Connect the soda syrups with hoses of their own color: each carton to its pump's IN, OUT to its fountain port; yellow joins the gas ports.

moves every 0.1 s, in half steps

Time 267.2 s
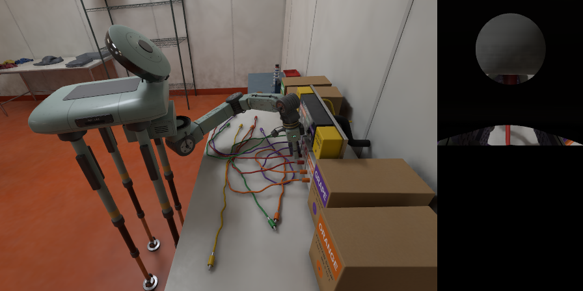C534 R573653450522597498489500401016e514621525

R532500496
R530502497
R530502497
R528502497
R518502498497498494500e496494502
R508500499498498498500
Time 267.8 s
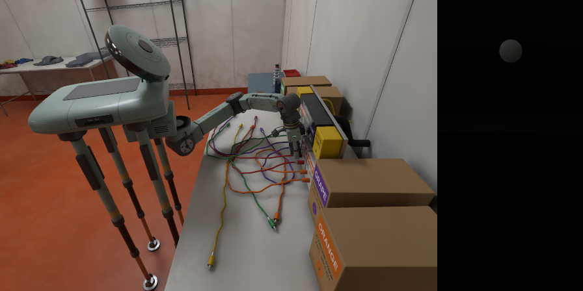C534 R573652450522597498489500401016e514620524

R502500500498500500500
R498500500500500500500
R498500500
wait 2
R500500500500500502511
hold
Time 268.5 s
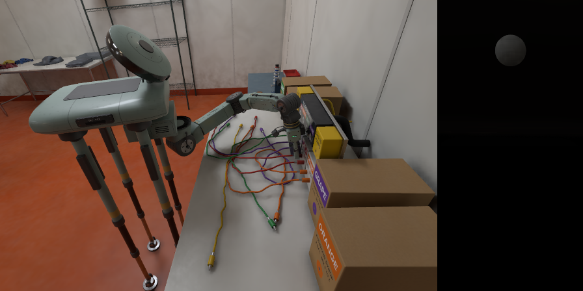C534 R573652450522598498489500401017e514620524

hold
R498498500
R487482506500496498500
R470468516500492498500
R452464540500484498500
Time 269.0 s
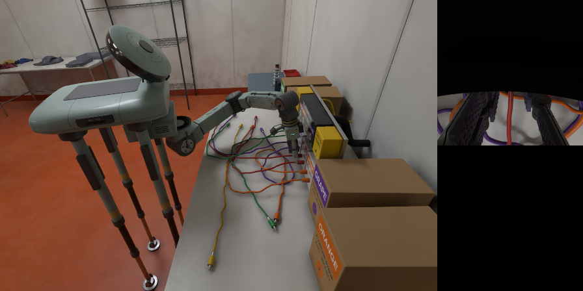C534 R571649452522597498492500400028e512618526

R441470565500476500500e446476553
R442482587500468500500e419460568
R445494597500468502500e413468568
R445500601500466502500e413484566
R445502603500468502500
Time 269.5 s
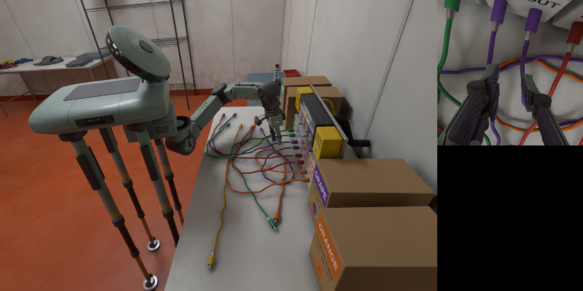C534 R556645473523597504517500401028e494612542

R447502601500468500500
R447502601500468500500
R449502598500468502500e404490541
R447502601502466502500e389470533
R447502601502466500500e396482526
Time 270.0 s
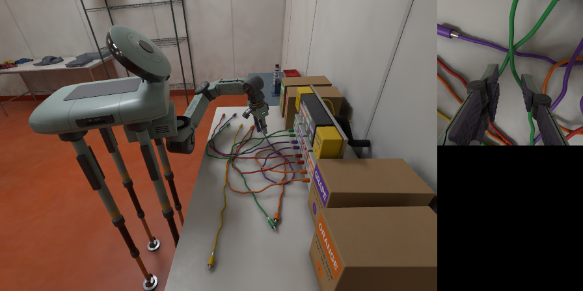C534 R543646498521597510544500410028e469612554

R449502600500468500500e404504525
R449502600500468500500e410516522
R449500600500468502500e411508514
R449500598502468502500e400484501
R449502598502468500500e403482495
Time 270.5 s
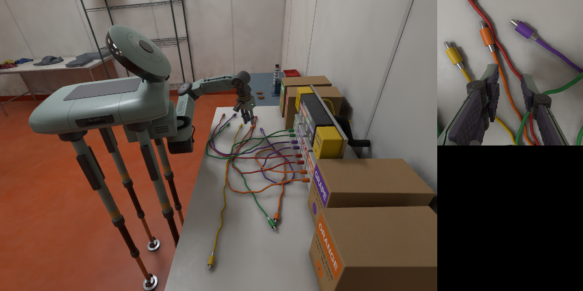C534 R529646524517597516568500427028e444613559

R449502598502468500500e413498496
R447502601500466500500e425512497
R449502598500468500500e433512494
R449502598502468500500e439508491
R449500600502468500500
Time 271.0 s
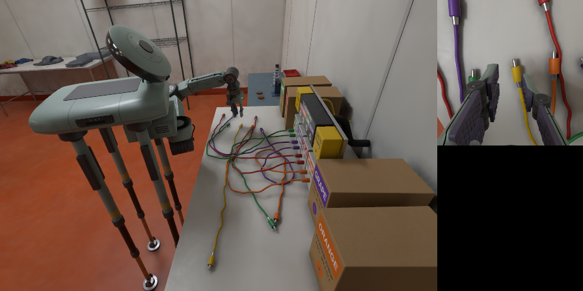C534 R516647550513597520586499449028e424614557

R449500598502468502500e446490482
R447502601502468502500e447476476
R449502598502468500500e455480479
R451504596502468500500e466498488
R456510588502472500500e477506493
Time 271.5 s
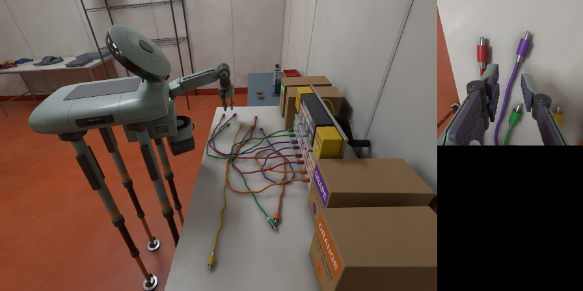C534 R502647576506597523597500476028e412612553

R464514569502480500500e483508496
R472516552502486500500
R487510526
R497506508500498500500
hold
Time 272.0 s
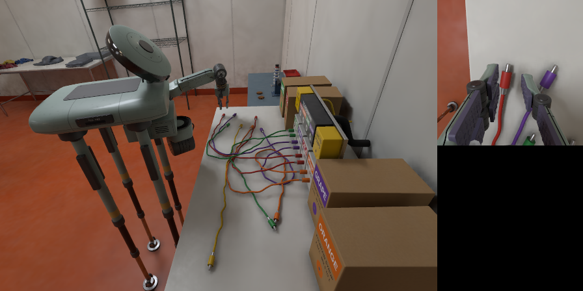C534 R497650587503597524599500487028e409614553

hold
R495514493500508500500
R490530485500516500500
R486546480500522500500
R486552480500524500500e467532494
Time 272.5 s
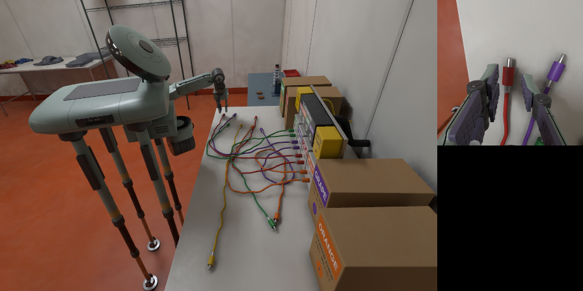C534 R495657584506597524597500475028e406618552

R490552485500516500500
R495542494
R500524498
hold
hold
R500502500500500500472
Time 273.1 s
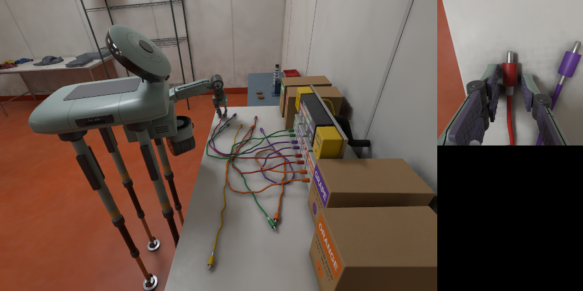C534 R494664583507597524596500471028e402623552

hold
hold
hold
hold
hold
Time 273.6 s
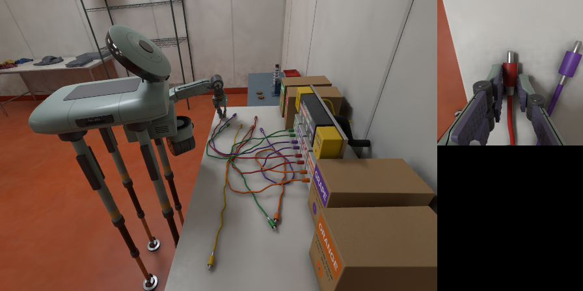C534 R493664582507597524596500471017e402623552

hold
hold
hold
hold
R500496500500502500500
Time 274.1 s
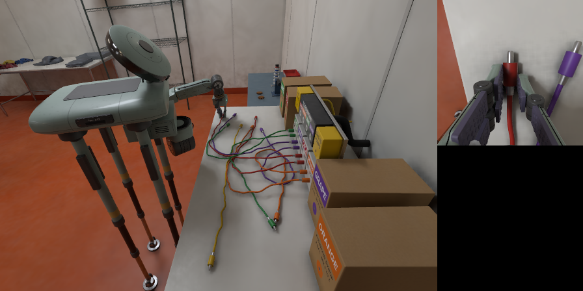C534 R494664582507597524596500471016e402623552

R502478500500506500500
R502456500500512500500
R508442497500522500500
R515438494500530500500e512476499
R523436489500536500500e518476502
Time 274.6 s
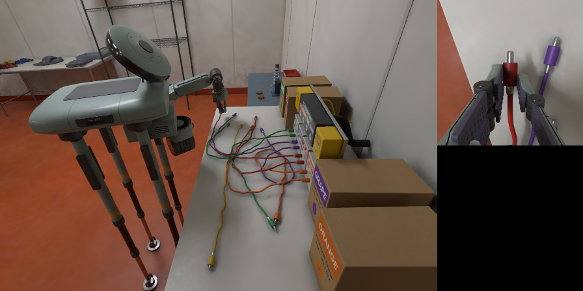C534 R495653582511597522590500457016e404620552

R529438487500538500500e525478505
R534440484500538500500e531480508
R538446482500538500500e535478508
R546450477500538500500e542482511
R553454474500538500500e548486513
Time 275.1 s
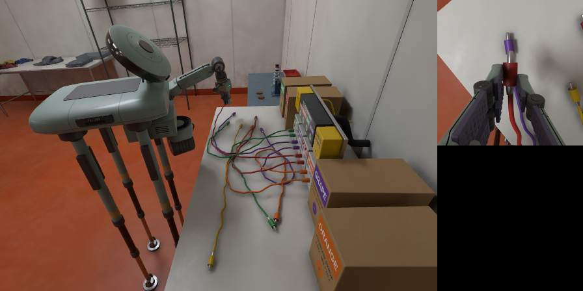C534 R504638577517597517571500429016e411615554

R561462471500538500500e554488514
R567474468500538500500e558490513
R569488468500538500500e558498515
R573500465500538500500e560504515
R577510465500538498500e562506513
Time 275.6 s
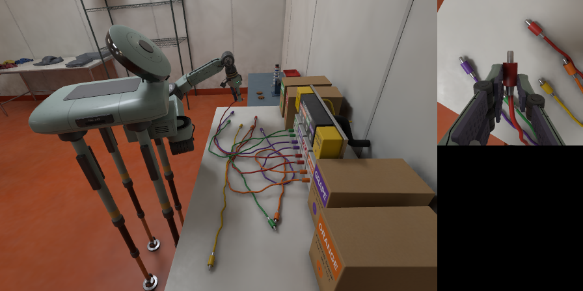C534 R521632569522597510543500410016e427613557

R578518463500538498500
R578524463500536500500
R580530461500536500500
R586538458500538500500
R588540458502538498500e573520504
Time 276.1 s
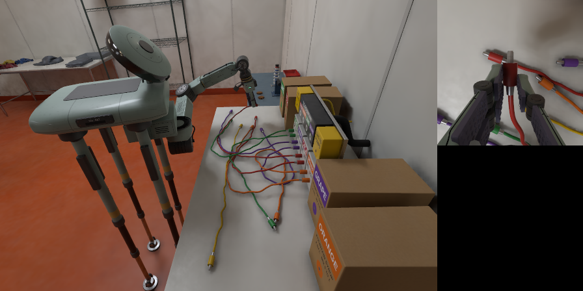C534 R542639559524597502511500401016e445617560

R592542457502536498500e578518499
R591542455500532498500e580518495
R592542459500528498500e581520491
R585536466500522500500e575514485
R569526474500514500500
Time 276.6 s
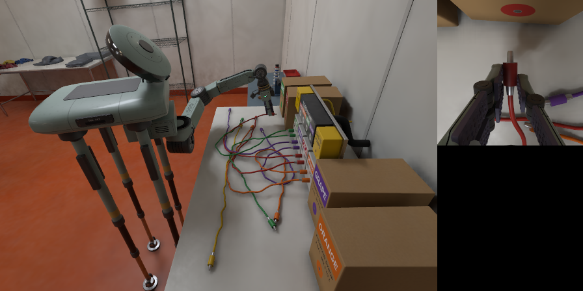C534 R565650549524597495483500401016e466621558

R553518484
R529508493502502498500
hold
R500500500500500498500
hold
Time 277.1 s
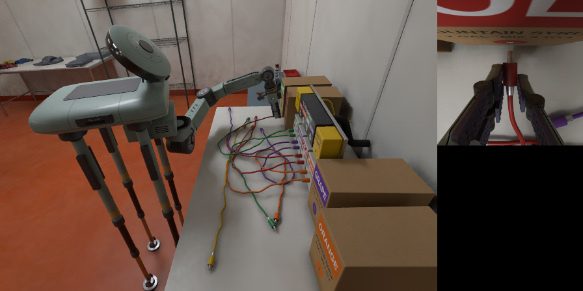C534 R573652546524597495480500402016e473622556

hold
R506500499
R512500499
R522500495
R525500493500500498500
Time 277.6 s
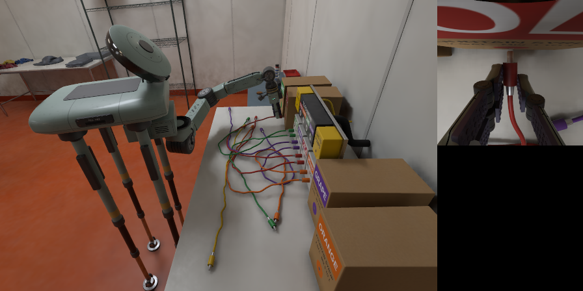C534 R575652546524597495481500402016e475623556

R517500494
hold
hold
R513500494500502496500
R523500491499502494500
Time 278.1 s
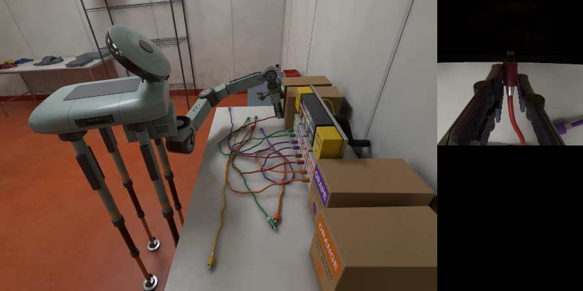C534 R577652545524597495480500402016e476623555

R529502489499500492500
R531502486499500490500
R533502486
hold
R527500487
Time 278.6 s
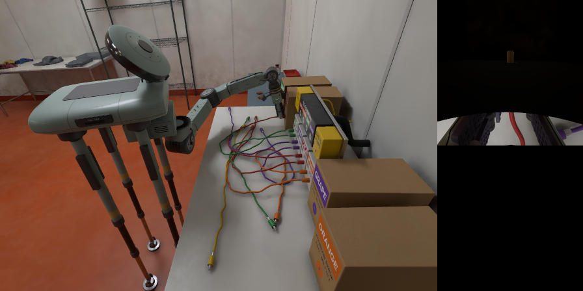C534 R578653545525597495481500402016e478623554

R525502489
R517500492499502494500e498494498
R508500497500502498500e498492498
R506500497
R504500498
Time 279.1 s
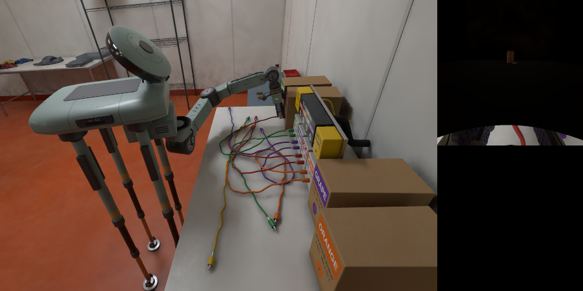C534 R579652545524597496481501402016e478622554

R504500498498502498500
hold
hold
R504500498500500498511
R502500498
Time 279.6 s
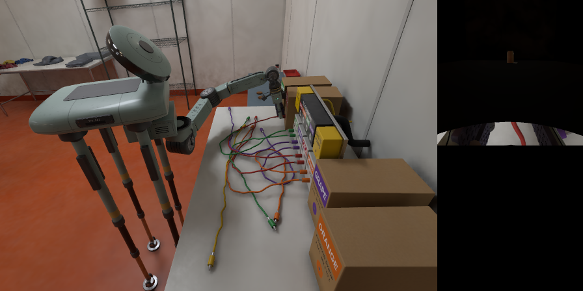C534 R579652545524597495480500402018e478622554

hold
R496498502
R484482498500502502500
R466466488500506502500
R459460454500512502500
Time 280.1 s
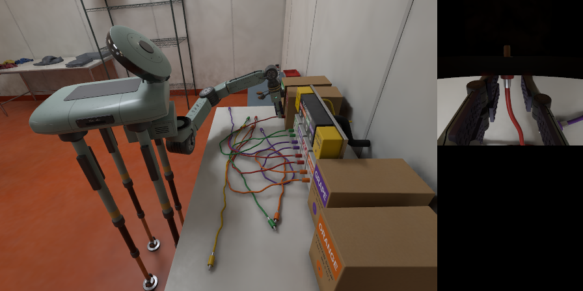C534 R575649544524597495479500402028e476620555

R457472422500516502500e478484505
R462486400500518502500e488488501
R467496389500520502500e498490498
R471502385500520502500e509496495
R473504384498520502500e517494492
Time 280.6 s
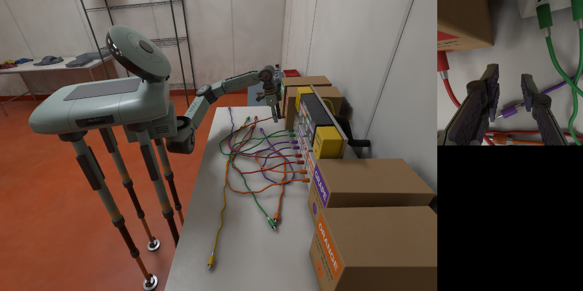C534 R566645520522597493464501407028e473618555

R470504381498520502500
R470502383498520502500
R471502387500520502500e530492484
R473502384500522502500e538486478
R473500384500522502500e543484473
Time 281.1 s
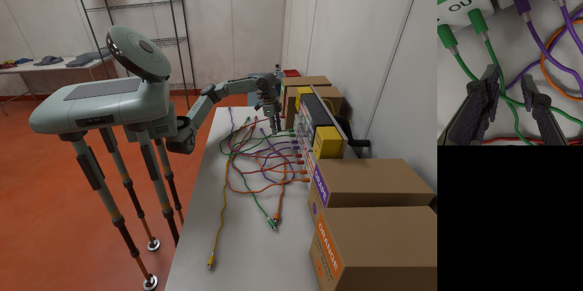C534 R559646490519597489448501415028e481615551

R473502386498520502500e545486471
R471502387498520502500e548486466
R471502389500520502500e552486462
R473500386500520502500e555484455
R473502386500520500500e557482449
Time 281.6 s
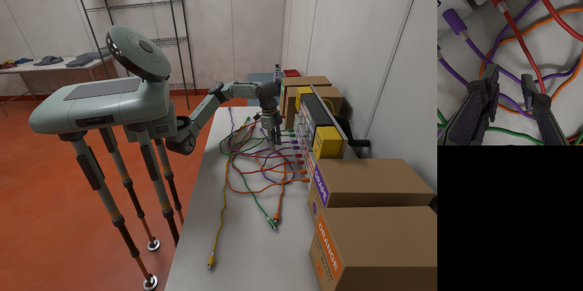C534 R551646461516598487434501425028e493611542

R473502384500520500500e556480443
R471502387500520502500e555482439
R471502387500520502500e567502432
R473502388498520502500e572518425
R473502388498520500500
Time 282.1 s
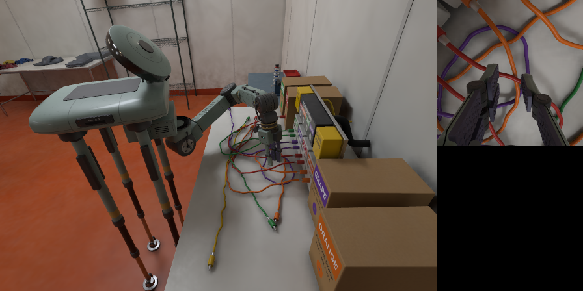C534 R544647432512598485421500438028e510609525

R473502384500520500500
R473500388500520500500
R473500386500520500500e549504402
R473502388500520500500e547516398
R471504389500520500500
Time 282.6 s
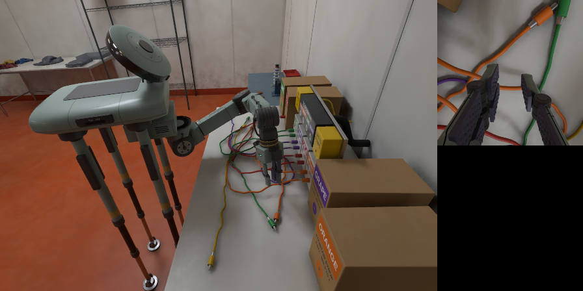C534 R537647402509598484411500454028e523610499

R474506392500518500500
R474508398500516500500
R478514416500514500500
R485516441e504500449
R493512471498504500500
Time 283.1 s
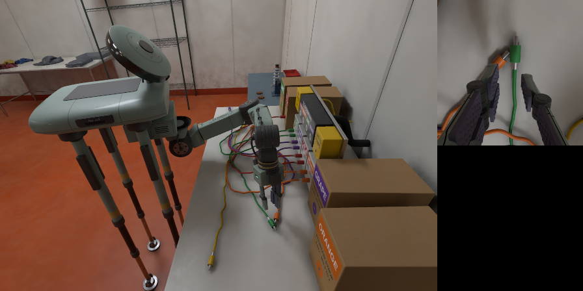C534 R531650379506599484406500465028e527611477

hold
R500500500
hold
R500502502
R495516511
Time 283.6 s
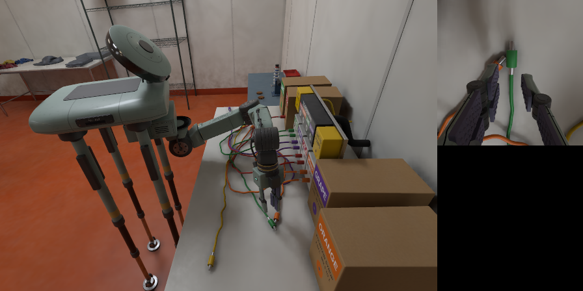C534 R531651378506598483406500466028e528611476

R490532519500502500500
R489548523
R492554521500502500500
R495548511500502500500e504518518
R498534502
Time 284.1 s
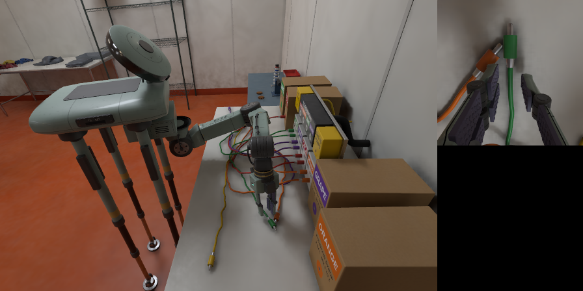C534 R529662382506598483405500468028e529616482

R504518485
R509512471
R514512460
R514502462
R507498477
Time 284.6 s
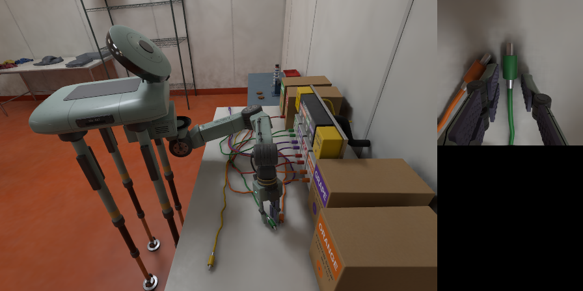C534 R531664376506598483405500468028e530617476

hold
hold
hold
hold
R500502500
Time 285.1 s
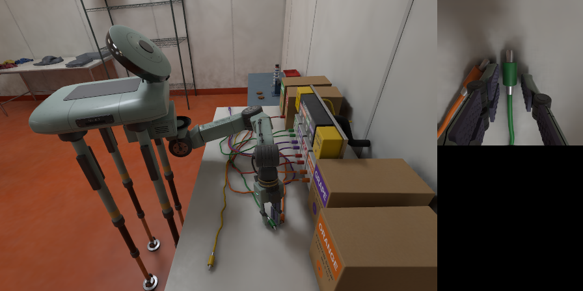C534 R531664375506598483405500468028e530618475

R502502498500500500472
R502502498
hold
hold
hold
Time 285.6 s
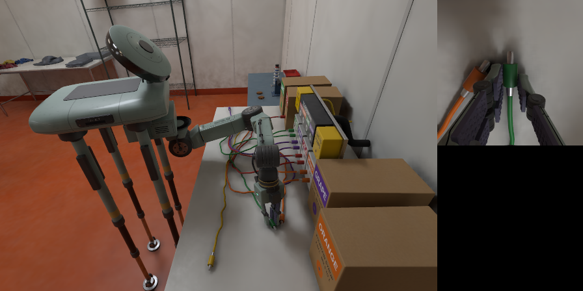C534 R531664375506598483405500468017e530618474

hold
hold
hold
hold
hold
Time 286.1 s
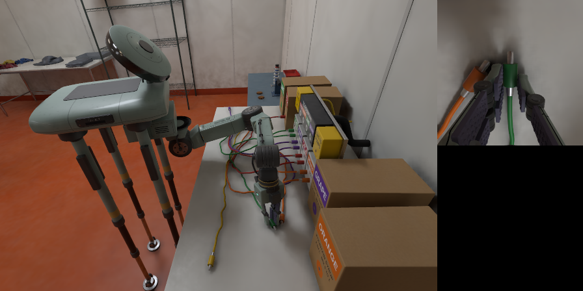C534 R531664375506598483405500468016e530618474

R500496500
R500476502500496500500
R500452504500490500500e490468501
R503432512500478500500
R509420523500468500500
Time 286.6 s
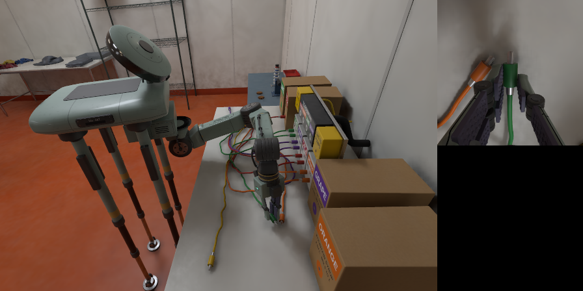C534 R531656376507598483408500461016e528613475

R514420537500462500500
R517422546500462500500e487468526
R521428556500462500500e491482529
R526432565502460500500
R529442577502460500500
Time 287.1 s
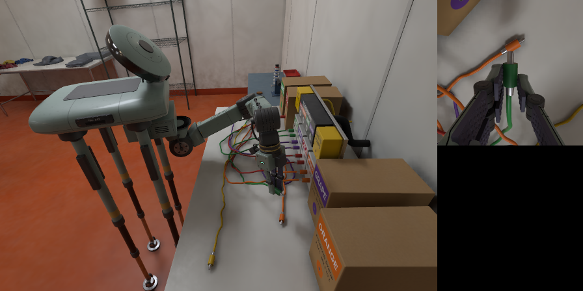C534 R536636388512598486427500432016e525605482

R532448585502460500500
R535460591500462502500
R537468596500462502500e474482567
R540470600502464500500e470482568
R538470602502464500500e469484564
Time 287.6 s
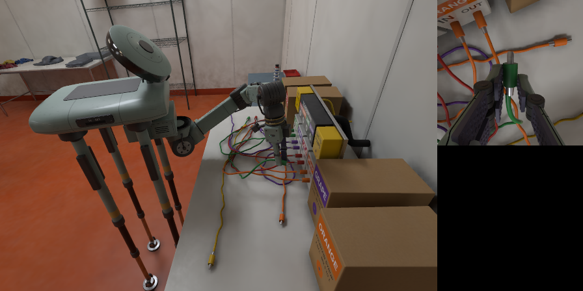C534 R545626412516598491454500411016e518600499

R538470600502466500500e471490560
R540472600502470500500e470492556
R540470600502472500500e470494552
R542470602500474500500e469494548
R547474593500478500500e476496537
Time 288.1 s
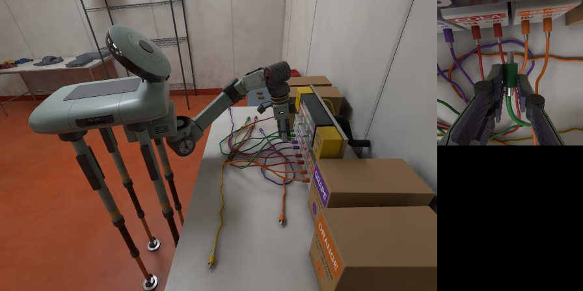C534 R555618438518598496480499402016e511598514

R552482581502482500500e485500524
R553492554502488500500e497502506
R547504525e505504493
R531504507
R510502499
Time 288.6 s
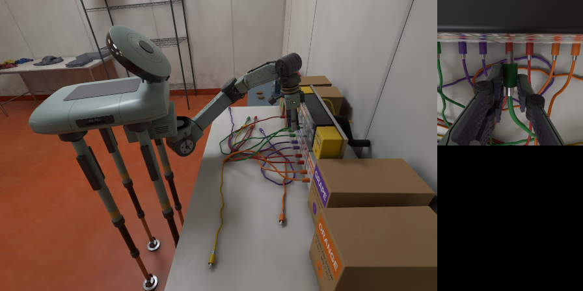C534 R567616450517598498489500401016e510599516

hold
hold
hold
hold
R508500499
